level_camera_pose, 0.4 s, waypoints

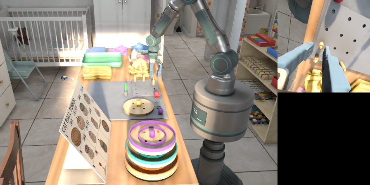R 99 738 1623, 0 100 0, -99 0 -14, 31. Base. Camera 823, 0 47 88, 100 -1 0
R525685656500600500401500486031 B500500500

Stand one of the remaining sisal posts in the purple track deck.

R524691656500600500401500487031
